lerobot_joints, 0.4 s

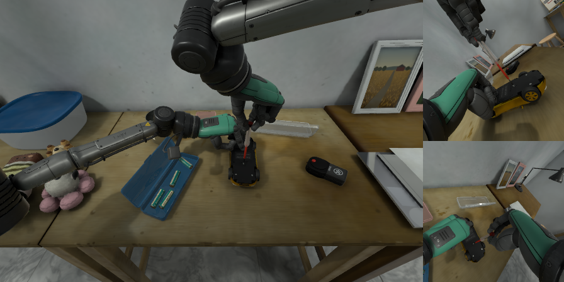R joints 143 12 -114 96 92 -99 132, 546 -43 178, 8 -3 -100, 54 -84 7, 2, tips 15 39 124, 24 57 126, 6 54 124, -10 43 56, -22 41 52. L joints 83 34 -76 79 -40 39 102, 607 -38 51, 11 -59 -80, -11 80 -60, 0, tips 21 -44 80, 17 -50 125, 6 -44 74, -10 -40 66, -22 -39 60. Torso joints 121. Base. Head 5 25. Camera 222 7 417, 74 7 -67, 8 -100 -2
{"right_j1.pos": 142.7, "right_j2.pos": 11.6, "right_j3.pos": -113.9, "right_j4.pos": 96.1, "right_j5.pos": 91.6, "right_j6.pos": -98.7, "right_j7.pos": 132.4, "right_grip.pos": 2, "right_thumb_x.pos": 14.8, "right_thumb_y.pos": 38.6, "right_thumb_z.pos": 124.0, "right_index_x.pos": 23.8, "right_index_y.pos": 56.7, "right_index_z.pos": 125.6, "right_middle_x.pos": 5.7, "right_middle_y.pos": 53.9, "right_middle_z.pos": 124.5, "right_ring_x.pos": -10.4, "right_ring_y.pos": 43.1, "right_ring_z.pos": 56.1, "right_little_x.pos": -21.9, "right_little_y.pos": 41.4, "right_little_z.pos": 51.5, "left_j1.pos": 82.6, "left_j2.pos": 34.4, "left_j3.pos": -76.1, "left_j4.pos": 78.8, "left_j5.pos": -40.3, "left_j6.pos": 39.4, "left_j7.pos": 102.3, "left_grip.pos": 0, "left_thumb_x.pos": 21.0, "left_thumb_y.pos": -44.4, "left_thumb_z.pos": 80.3, "left_index_x.pos": 16.8, "left_index_y.pos": -50.2, "left_index_z.pos": 125.2, "left_middle_x.pos": 5.8, "left_middle_y.pos": -43.6, "left_middle_z.pos": 74.1, "left_ring_x.pos": -9.9, "left_ring_y.pos": -40.1, "left_ring_z.pos": 66.1, "left_little_x.pos": -22.3, "left_little_y.pos": -39.0, "left_little_z.pos": 59.6, "t1.pos": 120.8, "forward.pos": 0.0, "left.pos": 0.0, "turn_left.pos": 0.0, "pan.pos": 4.6, "tilt.pos": 24.6}

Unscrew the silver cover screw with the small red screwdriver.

{"right_j1.pos": 139.6, "right_j2.pos": 5.7, "right_j3.pos": -115.1, "right_j4.pos": 82.2, "right_j5.pos": 97.6, "right_j6.pos": -103.7, "right_j7.pos": 128.7, "right_grip.pos": 0, "right_thumb_x.pos": 17.0, "right_thumb_y.pos": 48.2, "right_thumb_z.pos": 121.0, "right_index_x.pos": 21.7, "right_index_y.pos": 47.9, "right_index_z.pos": 122.5, "right_middle_x.pos": 5.8, "right_middle_y.pos": 52.7, "right_middle_z.pos": 123.9, "right_ring_x.pos": -10.6, "right_ring_y.pos": 43.3, "right_ring_z.pos": 56.0, "right_little_x.pos": -21.5, "right_little_y.pos": 41.3, "right_little_z.pos": 51.4, "left_j1.pos": 82.5, "left_j2.pos": 34.2, "left_j3.pos": -76.1, "left_j4.pos": 78.4, "left_j5.pos": -40.4, "left_j6.pos": 39.5, "left_j7.pos": 102.1, "left_grip.pos": 0, "left_thumb_x.pos": 20.6, "left_thumb_y.pos": -43.8, "left_thumb_z.pos": 80.5, "left_index_x.pos": 16.2, "left_index_y.pos": -53.1, "left_index_z.pos": 125.3, "left_middle_x.pos": 5.8, "left_middle_y.pos": -43.5, "left_middle_z.pos": 74.0, "left_ring_x.pos": -9.8, "left_ring_y.pos": -40.0, "left_ring_z.pos": 66.4, "left_little_x.pos": -22.2, "left_little_y.pos": -38.8, "left_little_z.pos": 60.1, "t1.pos": 121.1, "forward.pos": 0.0, "left.pos": 0.0, "turn_left.pos": 0.0, "pan.pos": 4.5, "tilt.pos": 24.6}
